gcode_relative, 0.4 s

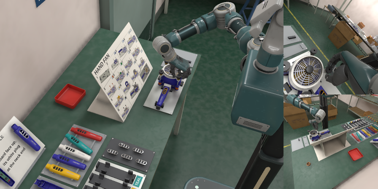R 376 -313 858, 0 -1 -100, -94 -35 0, 28, tips 15 25 124, 23 68 125, 6 68 125, -10 40 66, -21 39 60. Base. Camera 181 906 1963, 21 -66 -72, -94 -35 5

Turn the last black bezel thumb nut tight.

G91 G1 X-0.4 Y-0.5 Z0.2 A0.0 B0.0 C0.0 S18.7
M100 (thumb) -0.3 5.0 0.3
M100 (index) 0.0 -3.4 0.0
M100 (middle) 0.0 -4.0 0.1
